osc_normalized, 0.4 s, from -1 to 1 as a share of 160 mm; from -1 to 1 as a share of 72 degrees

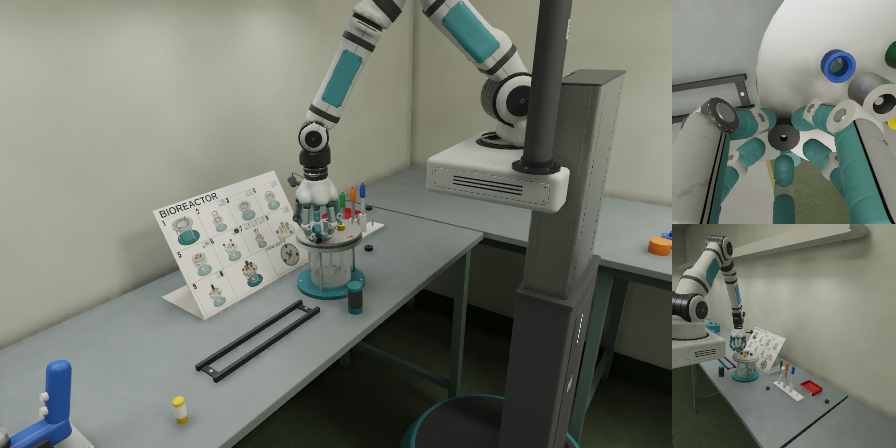R 424 288 185, 1 0 -100, -90 -43 -1, 33, tips 0 -24 147, 23 -8 147, 14 20 146, -14 20 146, -23 -8 147. Base. Camera -311 1147 673, 57 -73 -38, -79 -61 -4

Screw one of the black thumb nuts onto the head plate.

[0.005, -0.002, -0.017, 0.004, 0.005, 0.002, 0.69, 0.000, 0.033, 0.000, -0.027, 0.009, 0.000, -0.013, -0.017, 0.000, 0.016, -0.015, -0.001, 0.031, 0.013, -0.004, 0.000, 0.000, 0.000]
